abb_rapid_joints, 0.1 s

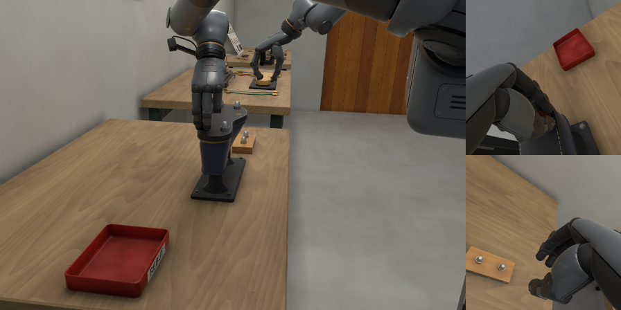R joints -7 142 -16 128 84 -12 55, 513 -388 217, 0 0 -100, 100 0 0, 29, tips 17 24 124, 26 69 125, 6 69 125, -13 40 67. L joints 106 25 -109 64 -68 104 -17, 530 44 176, 0 0 -100, 40 -92 0, 8, tips 17 -35 123, 24 -56 124, 6 -63 125, -13 -42 56. Torso joints 649. Base. Camera 165 837 416, 33 -88 -34, -93 -35 2
T_ROB_R: MoveAbsJ [-7.4,141.8,-16.4,127.7,84.0,-12.2,55.4], vmax, fine, tool0;
T_ROB_R: g_MoveTo 29.3;
T_ROB_R: Set_thumb [17.0,23.6,123.6];
T_ROB_R: Set_index [25.6,69.5,124.8];
T_ROB_R: Set_middle [5.6,69.4,124.6];
T_ROB_R: Set_ring [-13.1,40.3,66.8];
T_ROB_L: MoveAbsJ [106.0,25.1,-109.4,63.8,-67.9,104.4,-17.0], vmax, fine, tool0;
T_ROB_L: g_MoveTo 7.6;
T_ROB_L: Set_thumb [16.8,-35.5,123.2];
T_ROB_L: Set_index [24.3,-55.9,123.6];
T_ROB_L: Set_middle [5.6,-63.3,124.8];
T_ROB_L: Set_ring [-13.5,-42.1,56.2];
Set_torso [648.9];
Set_base [0.0,0.0,0.0];

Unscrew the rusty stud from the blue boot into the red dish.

T_ROB_R: MoveAbsJ [-7.1,141.9,-16.8,127.9,84.0,-12.1,55.5], vmax, fine, tool0;
T_ROB_R: g_MoveTo 29.2;
T_ROB_R: Set_thumb [17.1,23.7,123.6];
T_ROB_R: Set_index [25.7,69.4,124.8];
T_ROB_R: Set_middle [5.6,69.3,124.7];
T_ROB_R: Set_ring [-12.9,39.6,67.4];
T_ROB_L: MoveAbsJ [101.1,24.7,-107.9,54.9,-57.2,108.5,2.1], vmax, fine, tool0;
T_ROB_L: g_MoveTo 0.0;
T_ROB_L: Set_thumb [18.6,-51.3,117.9];
T_ROB_L: Set_index [23.4,-50.0,121.4];
T_ROB_L: Set_middle [5.6,-54.3,121.3];
T_ROB_L: Set_ring [-13.3,-41.8,56.9];
